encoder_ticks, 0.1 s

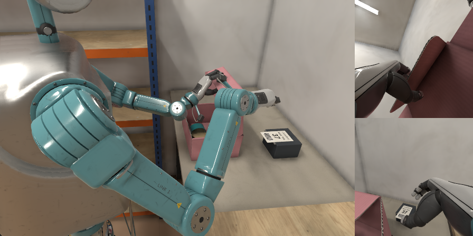R joints 34 12 -20 113 9 -69 62, 586 -109 305, 46 57 -68, 88 -39 27, 60, tips 15 9 124, 21 84 125, 4 84 125. L joints 40 21 -59 81 -90 -59 118, 633 126 288, 100 3 -9, -9 0 -100, 27, tips 15 -27 125, 21 -70 126, 4 -68 126. Torso joints 388. Base. Camera 39 -568 664, 41 75 -52, 88 -48 0
2429,2187,1823,3334,2155,1258,2756,60,15,9,124,21,84,125,4,84,125,2508,2287,1373,2966,1024,1381,3393,27,15,-27,125,21,-70,126,4,-68,126,388,0,0,2048

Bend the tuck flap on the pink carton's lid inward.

2431,2186,1823,3332,2155,1258,2755,60,15,9,124,21,84,125,4,85,125,2506,2286,1374,2959,1027,1381,3394,11,15,-27,124,21,-60,124,4,-62,124,388,0,0,2048
